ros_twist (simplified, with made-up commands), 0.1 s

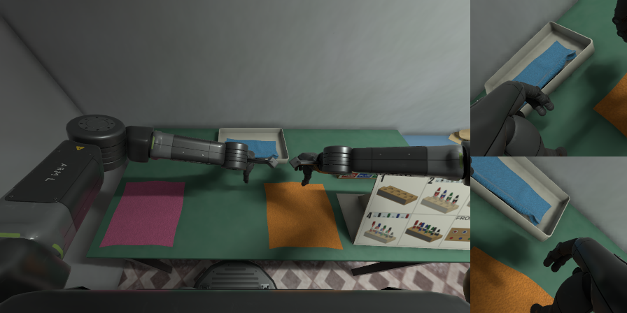R 434 -250 92, -11 0 -99, 99 2 -11, 56, tips 15 11 124, 24 82 125, 6 83 125, -10 40 66, -21 39 60. L 444 -50 92, -11 -7 -99, -97 22 9, 55, tips 15 -12 124, 24 -82 125, 6 -82 125, -10 -41 66, -21 -39 60. Base. Head 0 52. Camera 68 -2 677, 61 0 -79, 0 -100 0

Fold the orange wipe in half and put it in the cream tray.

right_twist: {linear: {x: -0.106, y: -0.081, z: -0.008}, angular: {x: 0.03, y: -0.11, z: 0.00}}
right_gripper: {position: 0.056}
right_thumb: {thumb_x: 0.000, thumb_y: 0.000, thumb_z: 0.000}
right_index: {index_x: 0.000, index_y: 0.000, index_z: 0.000}
right_middle: {middle_x: 0.000, middle_y: 0.000, middle_z: 0.000}
right_ring: {ring_x: 0.000, ring_y: 0.000, ring_z: 0.000}
right_little: {little_x: 0.000, little_y: 0.000, little_z: 0.000}
left_twist: {linear: {x: -0.109, y: -0.085, z: -0.007}, angular: {x: 0.01, y: -0.11, z: 0.01}}
left_gripper: {position: 0.055}
left_thumb: {thumb_x: 0.000, thumb_y: 0.000, thumb_z: 0.000}
left_index: {index_x: 0.000, index_y: 0.000, index_z: 0.000}
left_middle: {middle_x: 0.000, middle_y: 0.000, middle_z: 0.000}
left_ring: {ring_x: 0.000, ring_y: 0.000, ring_z: 0.000}
left_little: {little_x: 0.000, little_y: 0.000, little_z: 0.000}
cmd_vel: {linear: {x: 0.000, y: 0.000}, angular: {z: 0.00}}
head: {pan: 0.00, tilt: 0.00}
